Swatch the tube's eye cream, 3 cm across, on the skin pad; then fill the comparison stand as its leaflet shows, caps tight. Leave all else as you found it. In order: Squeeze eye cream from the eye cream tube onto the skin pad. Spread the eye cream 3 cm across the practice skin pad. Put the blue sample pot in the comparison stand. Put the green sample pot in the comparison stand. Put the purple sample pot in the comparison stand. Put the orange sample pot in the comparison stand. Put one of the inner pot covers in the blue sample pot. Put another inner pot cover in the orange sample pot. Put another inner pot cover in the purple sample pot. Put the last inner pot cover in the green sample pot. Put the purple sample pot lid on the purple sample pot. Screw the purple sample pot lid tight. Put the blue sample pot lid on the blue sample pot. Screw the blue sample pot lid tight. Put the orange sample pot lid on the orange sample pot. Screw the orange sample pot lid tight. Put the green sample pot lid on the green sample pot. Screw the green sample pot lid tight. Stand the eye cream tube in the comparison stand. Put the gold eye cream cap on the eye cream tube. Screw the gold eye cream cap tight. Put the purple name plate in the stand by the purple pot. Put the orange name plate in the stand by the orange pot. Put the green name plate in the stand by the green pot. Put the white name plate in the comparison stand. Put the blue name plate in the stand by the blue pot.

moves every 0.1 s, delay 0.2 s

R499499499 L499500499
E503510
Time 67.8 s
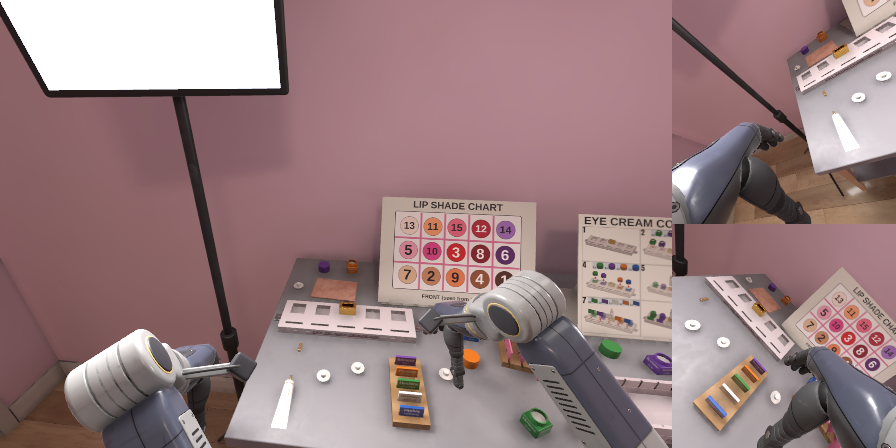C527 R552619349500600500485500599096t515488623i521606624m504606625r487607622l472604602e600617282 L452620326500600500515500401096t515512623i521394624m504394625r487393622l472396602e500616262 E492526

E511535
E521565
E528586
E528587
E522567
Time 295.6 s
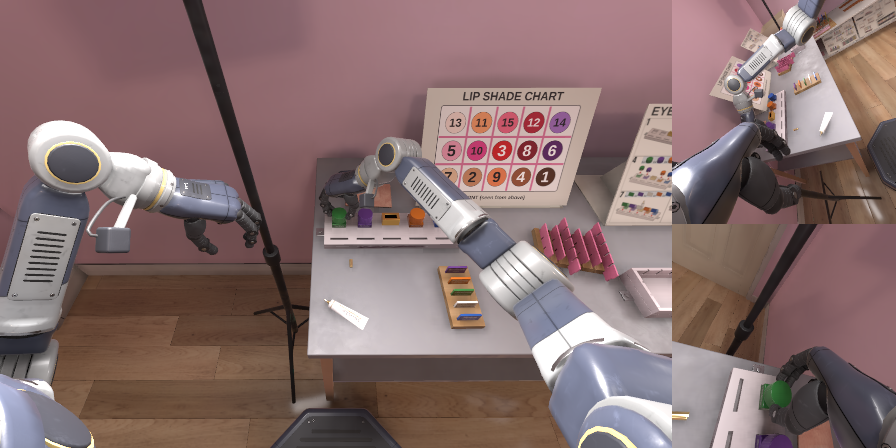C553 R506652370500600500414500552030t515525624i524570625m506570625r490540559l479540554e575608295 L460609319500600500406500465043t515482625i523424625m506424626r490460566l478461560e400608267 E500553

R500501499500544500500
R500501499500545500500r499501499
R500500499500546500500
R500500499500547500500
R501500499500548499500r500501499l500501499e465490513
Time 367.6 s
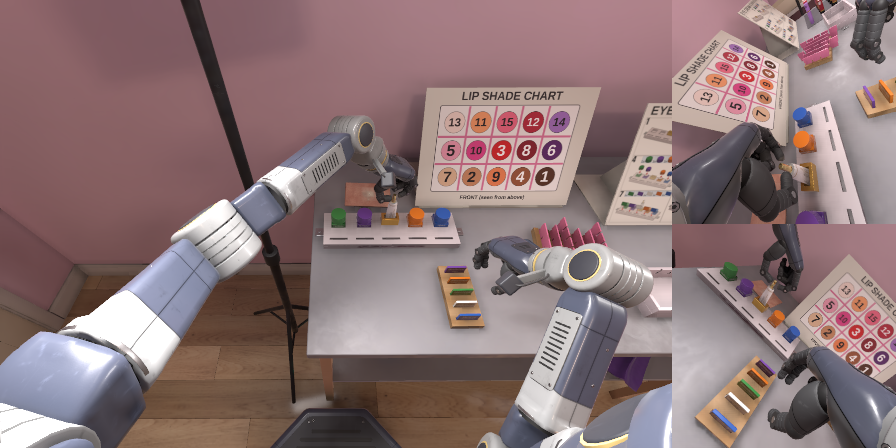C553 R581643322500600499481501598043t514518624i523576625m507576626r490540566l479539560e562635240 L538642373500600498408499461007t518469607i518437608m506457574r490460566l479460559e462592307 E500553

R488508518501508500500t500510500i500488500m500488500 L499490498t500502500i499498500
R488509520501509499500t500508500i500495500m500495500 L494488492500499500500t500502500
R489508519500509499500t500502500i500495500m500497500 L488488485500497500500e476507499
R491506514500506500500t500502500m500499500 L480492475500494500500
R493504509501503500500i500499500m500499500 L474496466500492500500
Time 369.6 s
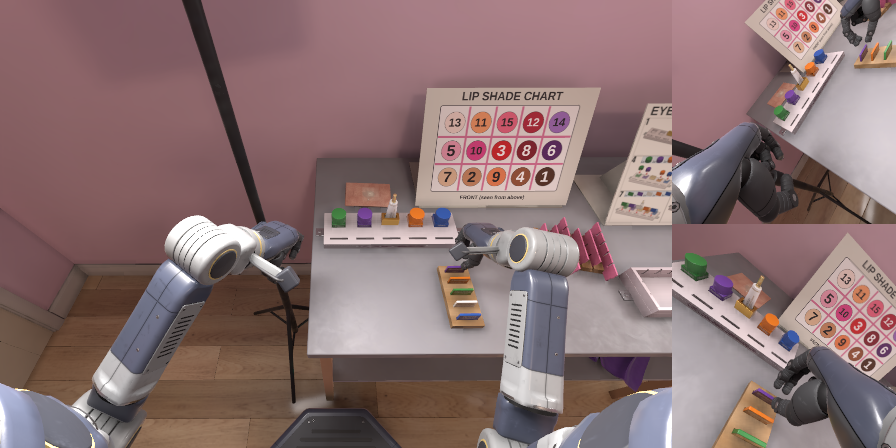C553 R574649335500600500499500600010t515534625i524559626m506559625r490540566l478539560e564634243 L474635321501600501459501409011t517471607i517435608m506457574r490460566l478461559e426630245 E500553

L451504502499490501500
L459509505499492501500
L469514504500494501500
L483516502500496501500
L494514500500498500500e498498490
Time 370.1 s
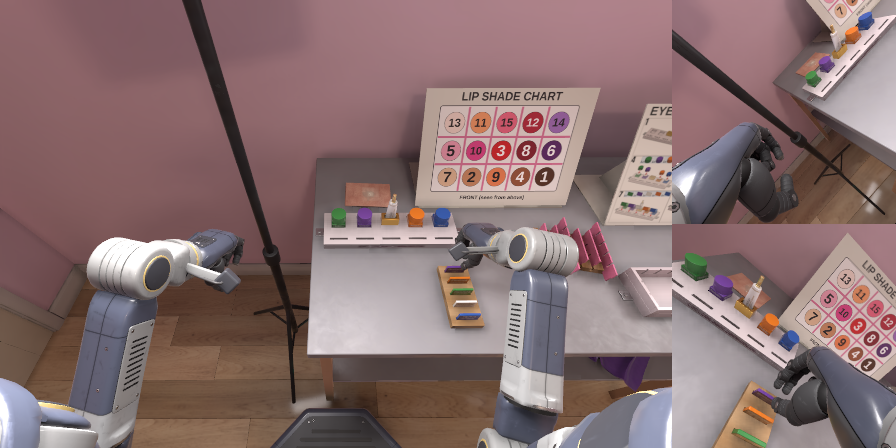C553 R574649336500600499499501600010t515534625i524559626m506559625r490540566l478539560e565635243 L450638321500600500477500403011t517471607i517435608m506457574r490460566l478461559e429631233 E500553

L499509499500499500500e493497494
hold
hold
hold
hold
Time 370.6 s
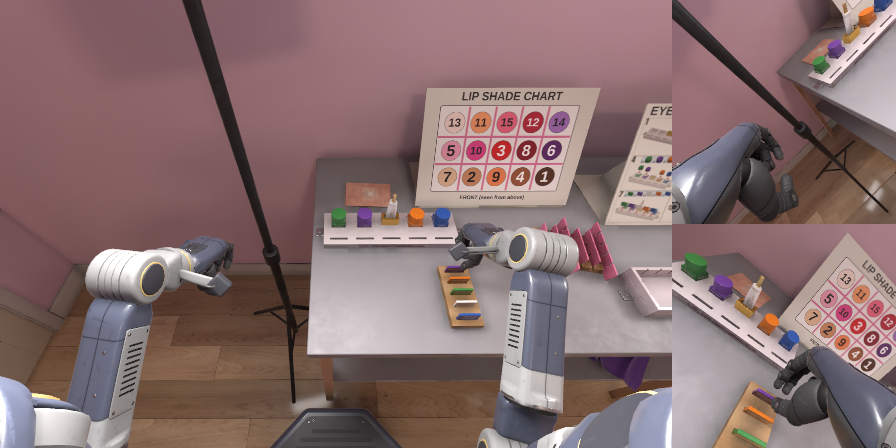C553 R574649336500600499499501600010t515534625i524559626m506559625r490540566l478539560e564634243 L447643321500600500480500402011t517471607i517435608m506457574r490460566l478461559e428630230 E500553

hold
L501499499
R501500499
hold
hold
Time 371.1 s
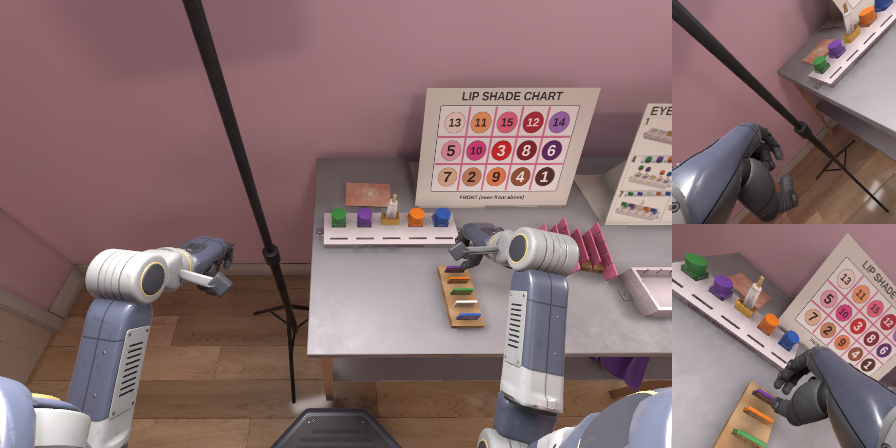C553 R574649336500600500499500600010t515534625i524559626m506559625r490540566l478539560e564635243 L447643321500600500480500402011t517471607i517435608m506457574r490460566l478461559e428630231 E500553

hold
R500504499
R499509499
R500512499
R500513499
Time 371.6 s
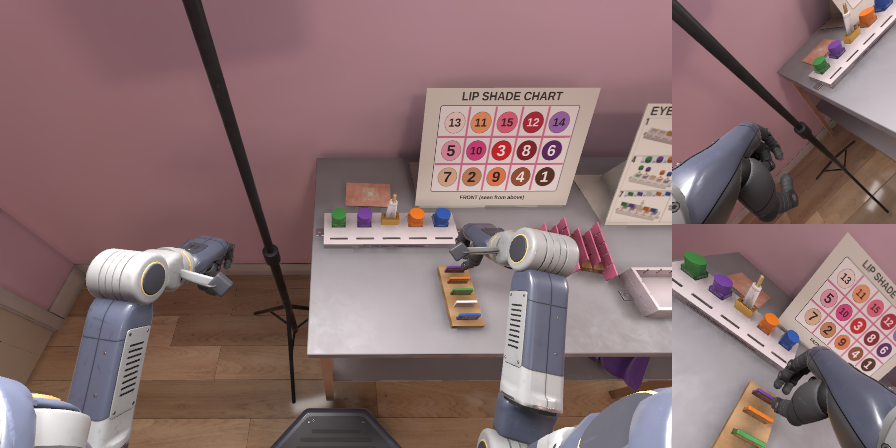C553 R574651336500600499499501600010t515534625i524559626m506559625r490540566l478539560e563635242 L447643321500600500480500402011t517471607i517435608m506457574r490460566l478461559e428630230 E500553

R500512499
R500509499
R500505499
hold
hold
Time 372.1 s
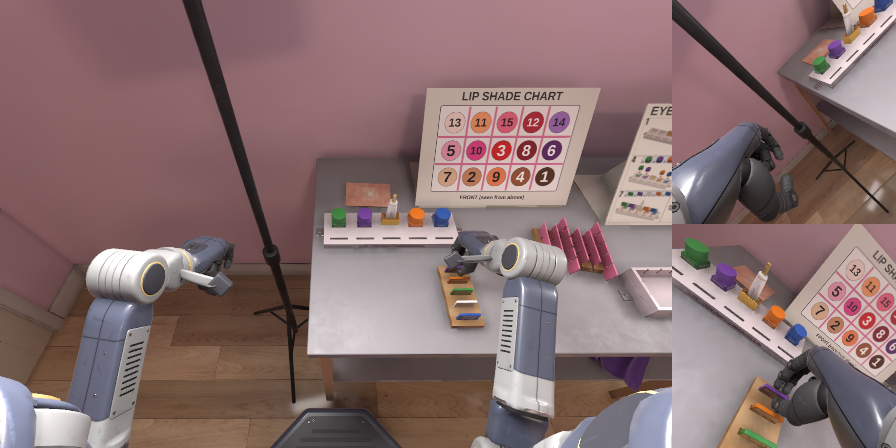C553 R574657335500600499499501600010t515534625i524559626m506559625r490540566l478539560e561635240 L447643321500600500480500402011t517471607i517435608m506457574r490460566l478461559e428630230 E500553

Rt500506500i500495500m500496500
Rt500507500m500495500
Rt500507500i500494500m500495500
Rt500503499i500497500
Rt501511496i499495498m500496498r500500499l501500499
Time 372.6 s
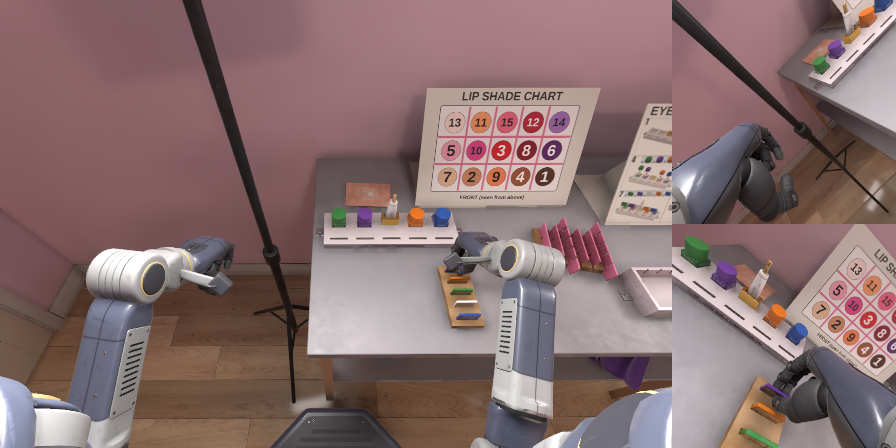C553 R574657336500600500499500600003t515538625i524555626m506556626r490540566l478539560e561635240 L447643321500600500480500402011t517471607i517435608m506457574r490460566l478461559e428630231 E500553

Rt502519493i498492496m499493496r500500497l501500497
Rt502525490i497489495m499490495
Rt502523490r500500497
Ri497488495m499490494r500500497l501501497
hold
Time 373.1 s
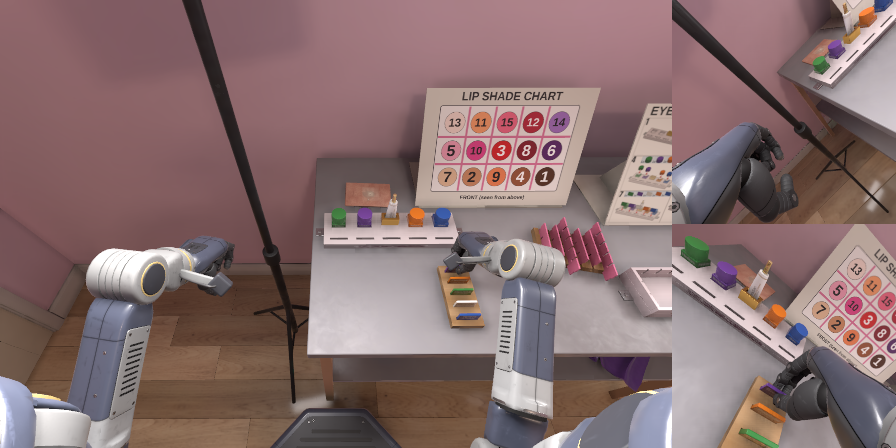C553 R574657336500600499499501600000t515540625i524554626m506555625r490540563l479539557e561635240 L447643321500600500480500402011t517471607i517435608m506457574r490460566l478461559e428630230 E500553

Rr500500497
Rt503522491m500490495r500500497l500500498
R501497499
R501495499r500501497l500500498
R500492499
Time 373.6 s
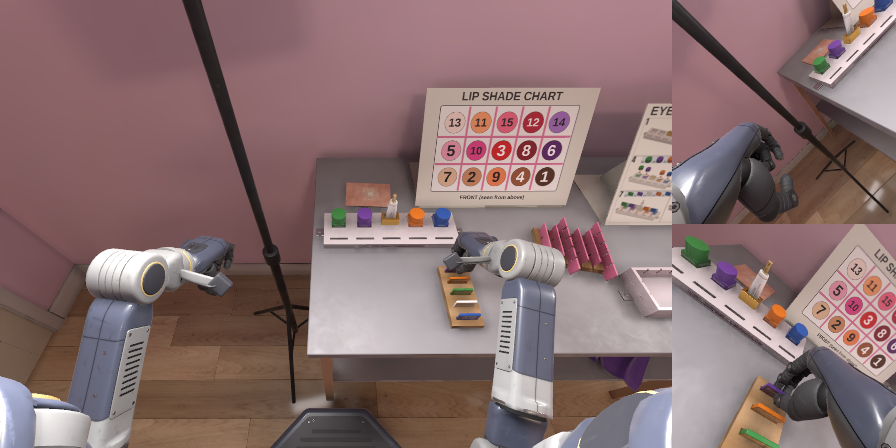C553 R574657335500600499499501600000t515540624i523555626m506555625r490540559l479540554e561635240 L447643321500600500480500402011t517471607i517435608m506457574r490460566l478461559e428630230 E500553

R499490500
R494487502r499501499l500501499
R487484505
R476487509e515498511
R466491514r500502499l500501499
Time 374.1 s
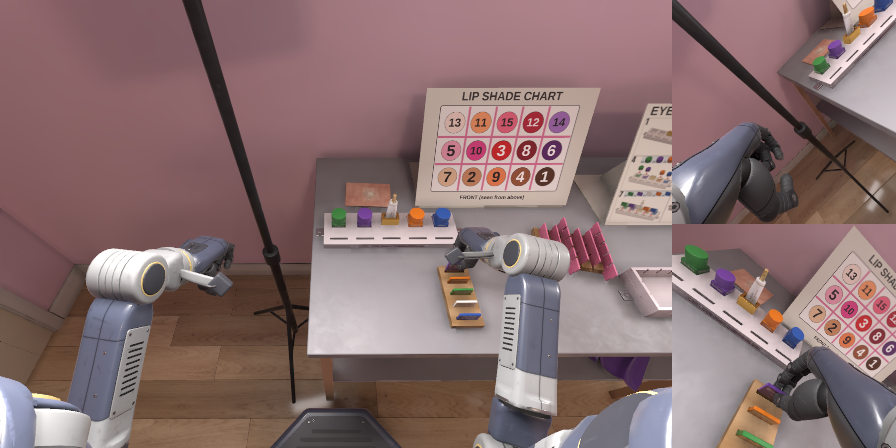C553 R572652336500600500499500600000t515540624i523555626m507555625r490541557l479540552e564635243 L447643321500600500480500402011t517471607i517435608m506457574r490460566l478461559e428630231 E500553

R460495517
R456497519
R455498519500501500500
R455499519
R455500519501500500500
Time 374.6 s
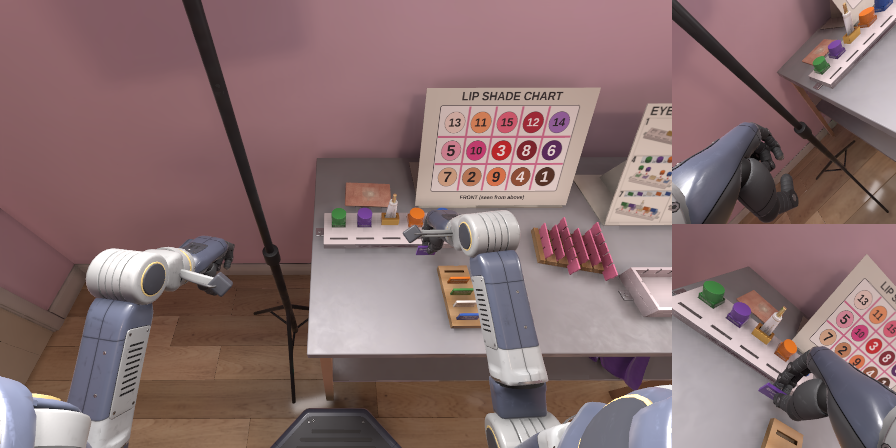C553 R551648345500600499499501600000t515540624i523555626m507555625r490543556l478542551e572632255 L447643321500600500480500402011t517471607i517435608m506457574r490460566l478461559e428630230 E500553

R457500518
R463499515501501500500
R470499513
R478499509e498491520
R485499505
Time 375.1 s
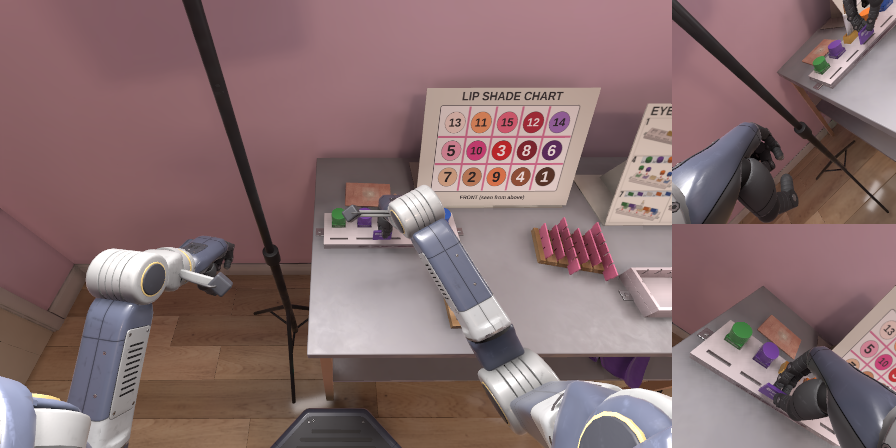C553 R529648355501600499501501600000t515540624i523555626m507555625r490543556l478542551e571627272 L447643321500600500480500402011t517471607i517435608m506457574r490460566l478461559e428630230 E500553

R493499502
hold
hold
hold
R500501499501500499500
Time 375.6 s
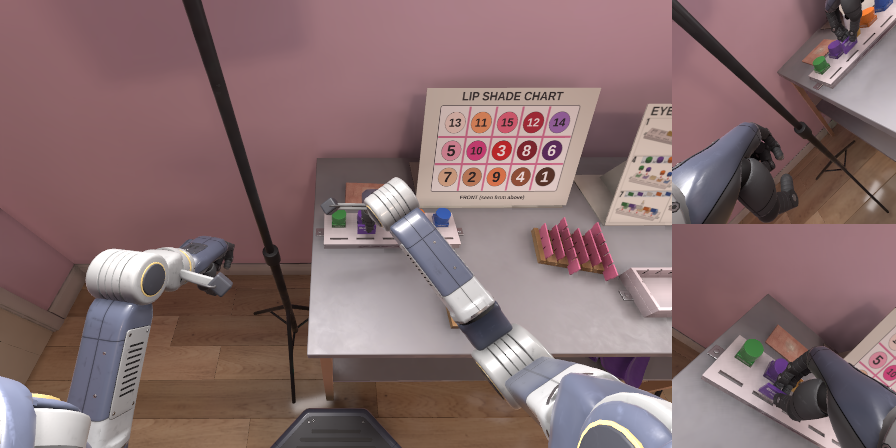C553 R523648358501600500501500600000t515540624i523555626m507555625r490543556l478542551e570625275 L447643321500600500480500402011t517471607i517435608m506457574r490460566l478461559e428630230 E500553

R500503499501500497500
R499505498502500496500
R499505499502500496500
R498505499502500495500
R498504499501500494500
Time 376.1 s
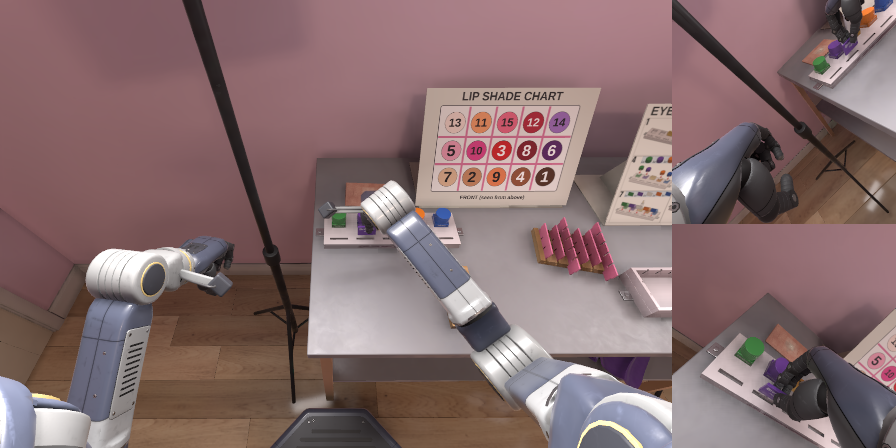C553 R523650358505600502501498600000t515540624i523555626m507555625r490543556l478542551e570625275 L447643321500600500480500402011t517471607i517435608m506457574r490460566l478461559e428630230 E500553

R499505499500500494500
R499505499500500496500
R500505499
R499504499
R498502499
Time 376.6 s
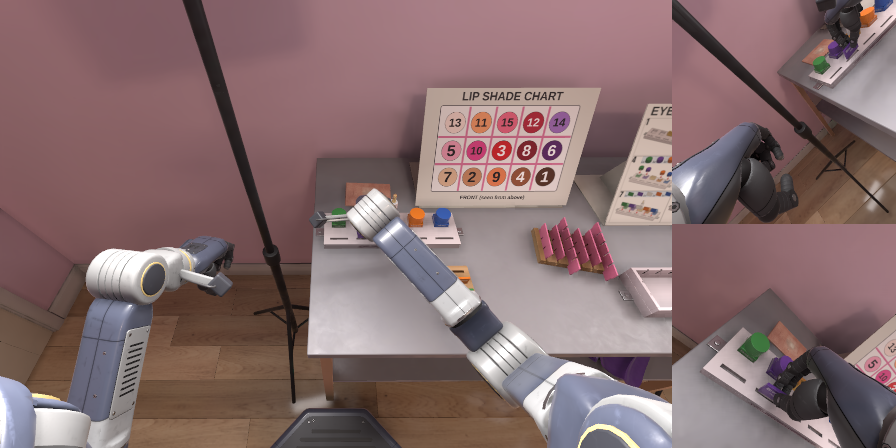C553 R522653358514599503501497600000t515540624i523555626m507555625r490543556l478542551e569625276 L447643321500600500480500402011t517471607i517435608m506457574r490460566l478461559e428630230 E500553

R499501499500500504500
R503501499500500508500
R505502499500499509500
R505503499500500508500
R503503499500500505500
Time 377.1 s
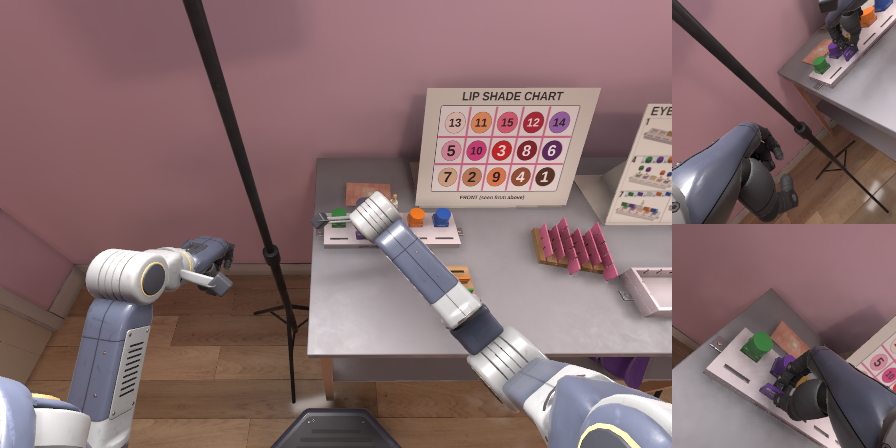C553 R522655358507600503501497600000t515540624i523555626m507555625r490543556l478542551e569627273 L447643321500600500480500402011t517471607i517435608m506457574r490460566l478461559e428630230 E500553

R501504499
hold
hold
hold
Rt502512496i499493498m499494497
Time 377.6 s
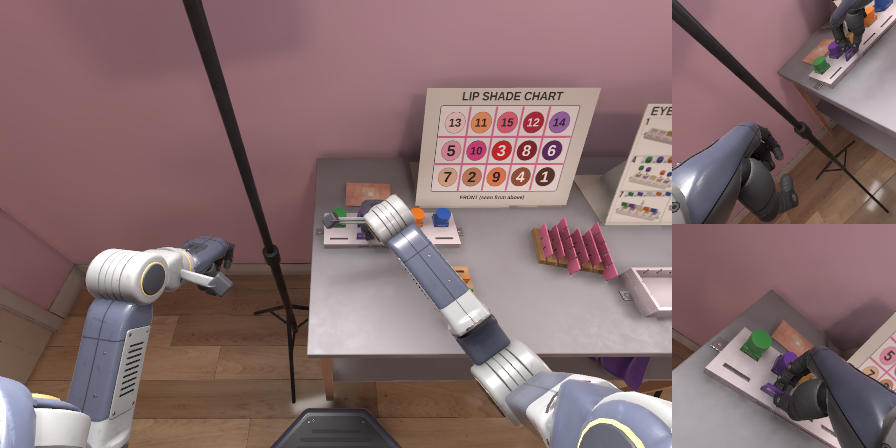C553 R523656358501600502500498600000t515540624i523555626m507555625r490543556l478542551e570628270 L447643321500600500480500402011t517471607i517435608m506457574r490460566l478461559e428630230 E500553

Rt500501500i500499500m500499500
Rt500499500i500501500m500501500
R501499499t500498500i500503500m500503500
R501497499t500497499i500504499m500504499
R500495499
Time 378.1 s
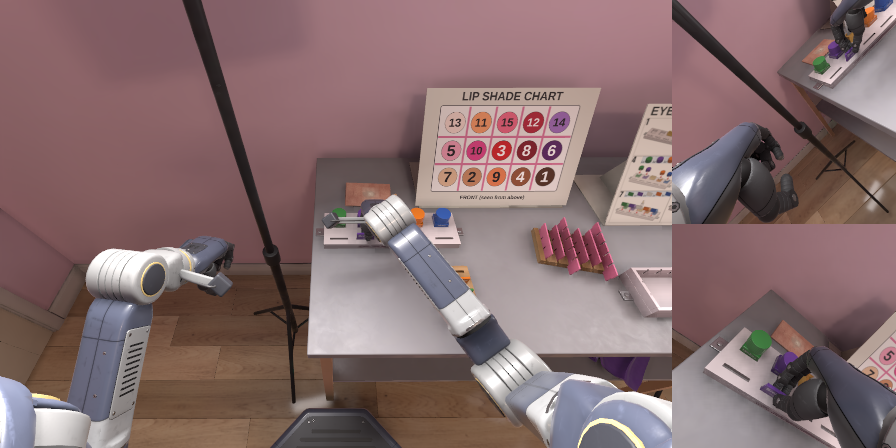C553 R523656358501600502500498600003t515538625i523556626m507556625r490543556l478542551e570628270 L447643321500600500480500402011t517471607i517435608m506457574r490460566l478461559e428630230 E500553

R500493499t500497500i500502500m500501500r500499501l500499501
R501491498r500499502
R508489495t500499500r500498506l500499504
R516488491r500499504l501499504
R526491484r500497504l501499506
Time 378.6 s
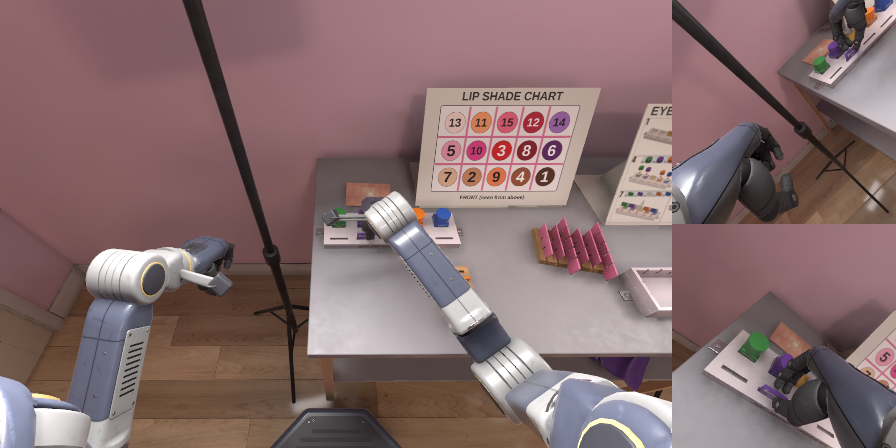C553 R524653357501600503500497600010t515534625i523559626m507559625r490542557l478541552e570627271 L447643321500600500480500402011t517471607i517435608m506457574r490460566l478461559e428630230 E500553

R535494479r500499505
R541497475499500501500l500499504
R544499474l500500502
R544499474499499500500
R544499474498499499500r500500501
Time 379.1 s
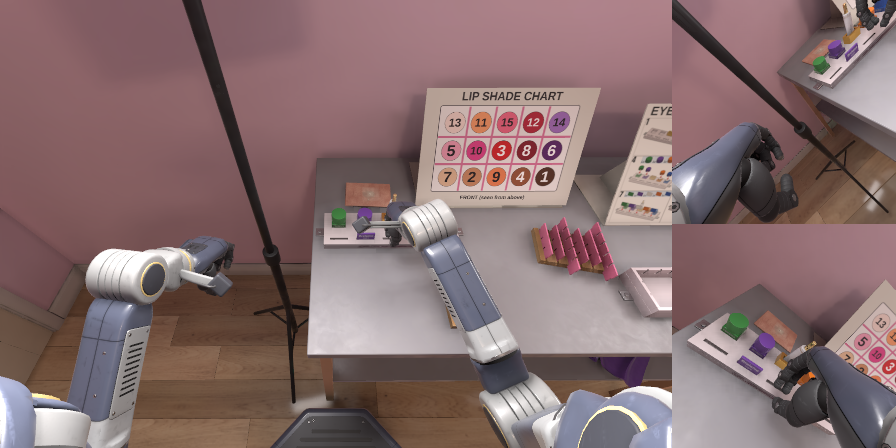C553 R541649347500600502500498600010t515534624i523559626m507559625r490540565l479539559e569633253 L447643321500600500480500402011t517471607i517435608m506457574r490460566l478461559e428630230 E500553

R544500474
R543500475
R537500478499500500500
R531500481
R523500486
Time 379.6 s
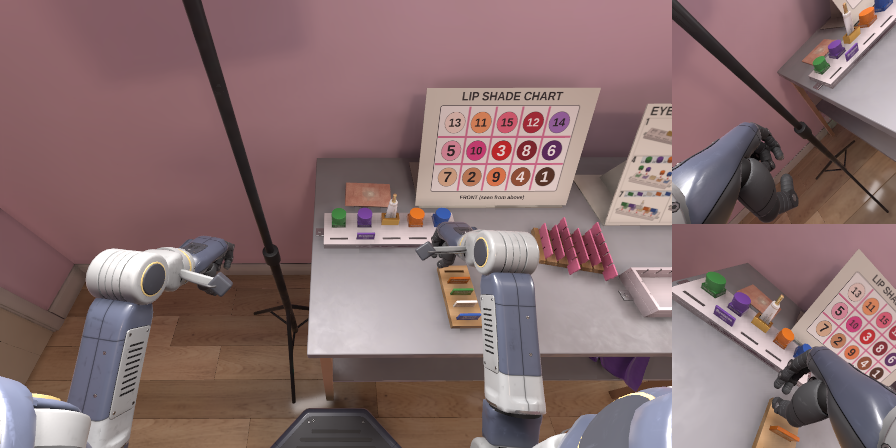C553 R565649334500600501500499600010t515534624i523559626m507559625r490540566l478539559e560635239 L447643321500600500480500402011t517471607i517435608m506457574r490460566l478461559e428630231 E500553

R515500491
R508500495
hold
hold
hold
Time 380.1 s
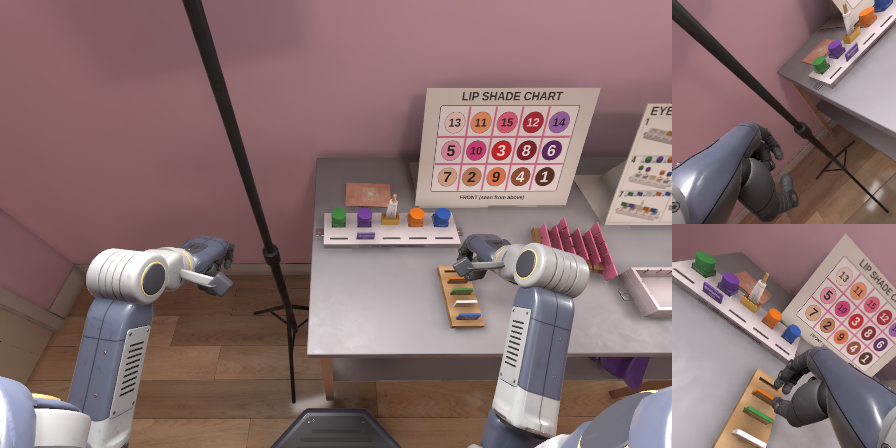C553 R574649328500600500499500600010t515534624i523559626m507559625r490540566l478539559e557635238 L447643321500600500480500402011t517471607i517435608m506457574r490460566l478461559e428630231 E500553

R500504500
R499509500
R499512499
R500514499
R501513499500500500500
